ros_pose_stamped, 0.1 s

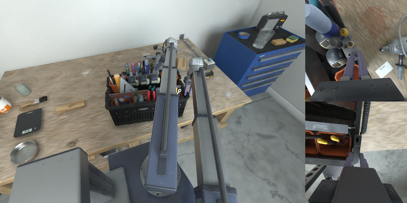R 415 588 240, 0 -1 -100, 99 -17 0, 21. L 302 883 259, -33 22 -92, 54 84 1, 9. Camera -15 75 934, 21 59 -78, 94 -33 0
right_pose: {position: {x: 0.4154, y: 0.5877, z: 0.2396}, orientation: {x: 0.765, y: 0.643, z: -0.001, w: 0.003}}
right_gripper: {position: 0.0210}
left_pose: {position: {x: 0.3018, y: 0.8833, z: 0.2585}, orientation: {x: -0.275, y: -0.940, z: -0.062, w: 0.192}}
left_gripper: {position: 0.0092}

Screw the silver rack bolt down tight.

right_pose: {position: {x: 0.4150, y: 0.5876, z: 0.2397}, orientation: {x: 0.765, y: 0.644, z: 0.000, w: 0.003}}
right_gripper: {position: 0.0180}
left_pose: {position: {x: 0.3018, y: 0.8830, z: 0.2581}, orientation: {x: -0.400, y: -0.894, z: -0.082, w: 0.182}}
left_gripper: {position: 0.0072}
